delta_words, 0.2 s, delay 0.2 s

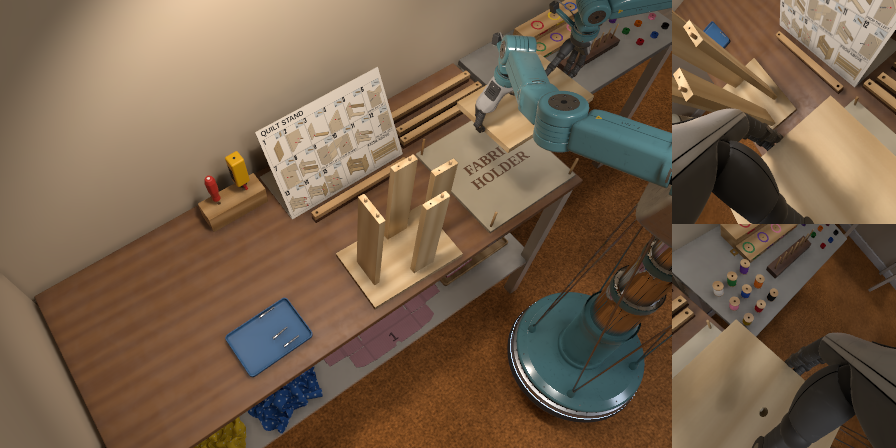R 571 1219 1183, -43 85 -30, 70 53 47, 96, tips 15 -12 123, 21 105 124, 4 106 125. L 391 1216 1058, 43 85 31, 70 -53 49, 96, tips 15 12 123, 21 -108 123, 4 -107 125. Base. Camera 2397, -2 86 51, 100 2 0

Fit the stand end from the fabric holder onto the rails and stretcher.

R left 12 up 41 near 12 tipnear 1 tipleft 2 close 8t500500500i499483504m500477501 L right 15 up 39 away 10 tipaway 2 tipright 2 close 6t500500500i500500499m501536499 B500500500
